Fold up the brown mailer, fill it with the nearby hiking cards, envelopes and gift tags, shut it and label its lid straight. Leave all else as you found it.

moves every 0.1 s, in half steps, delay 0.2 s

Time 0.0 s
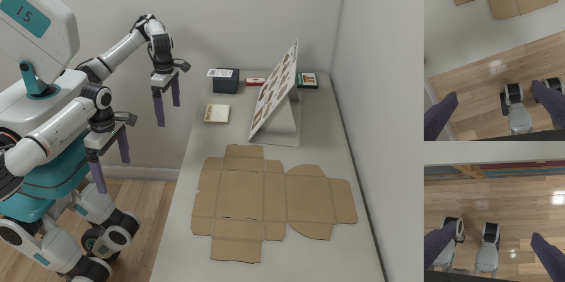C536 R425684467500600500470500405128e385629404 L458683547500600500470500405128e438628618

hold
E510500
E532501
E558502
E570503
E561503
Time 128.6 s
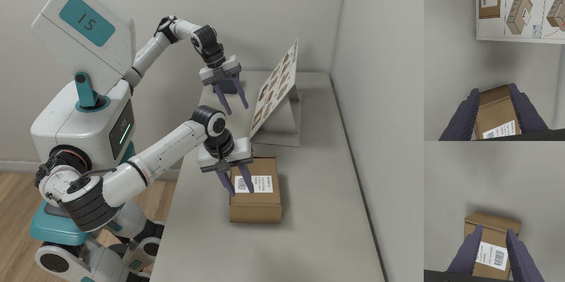C536 R515676435535593514406534509050e433629376 L519672534539591483592460498050e460628610

R497494484
hold
hold
hold
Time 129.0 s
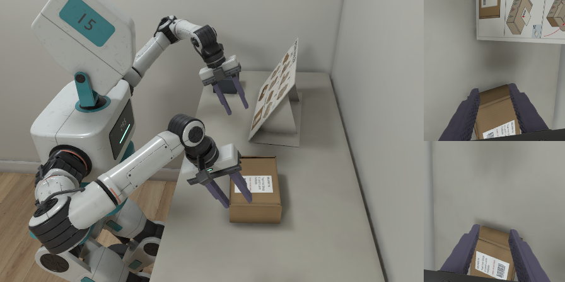C536 R513672426541590512409541509050e428630373 L519672534539591483592460498050e460628610

hold
hold
L500498498
hold
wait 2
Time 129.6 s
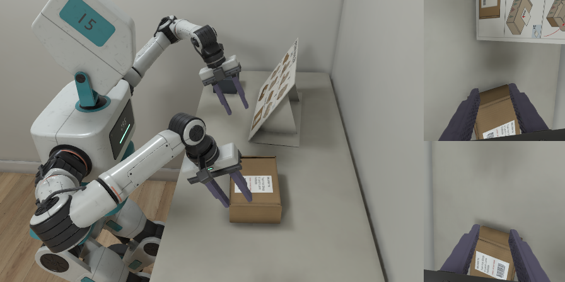C536 R513672426541590512409540509050e428630373 L519672534539591483592460498050e460628610

hold
hold
hold
hold
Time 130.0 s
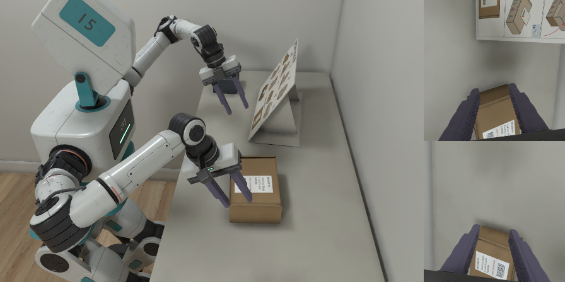C536 R513672426541590512409540509050e428630373 L519672534539591483592460498050e460628610

hold
hold
hold
hold
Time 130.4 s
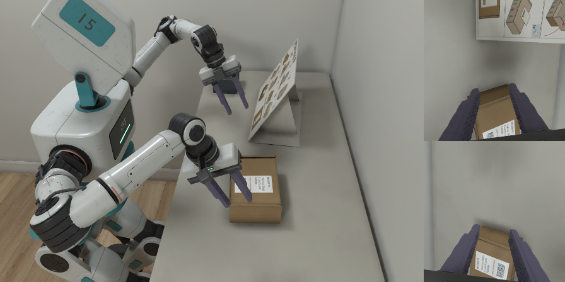C536 R513672426541590512409540509050e428630373 L519672534539591483592460498050e460628610

done
